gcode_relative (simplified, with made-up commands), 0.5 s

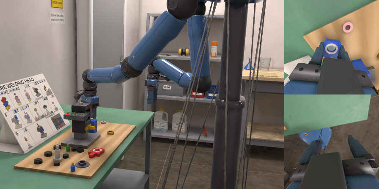R 292 -325 970, 0 0 -100, 0 -100 0, 94. L 566 -76 902, 0 0 -100, -83 56 0, 44. Base. Camera -88 1485 1395, 23 -95 -21, -97 -24 3

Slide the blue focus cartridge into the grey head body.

T2 G91 G1 X2.6 Y5.1 Z7.1 A-0.1 B0.0 C45.2 S33.7
